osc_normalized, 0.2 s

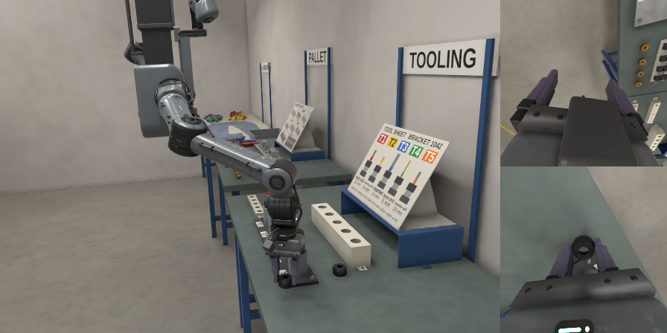R 303 -720 881, 0 0 -100, -87 49 0, 41. L 99 581 1108, 0 0 -100, 91 -41 0, 94. Base. Camera 70 -1670 1446, 15 96 -25, 98 -17 -5

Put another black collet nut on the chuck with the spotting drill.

[0.152, 0.005, 0.224, -0.005, -0.002, 0.173, 0.35, 0.000, 0.000, 0.000, 0.000, 0.000, 0.000, -1.00, 0.000, 0.000, 0.000]
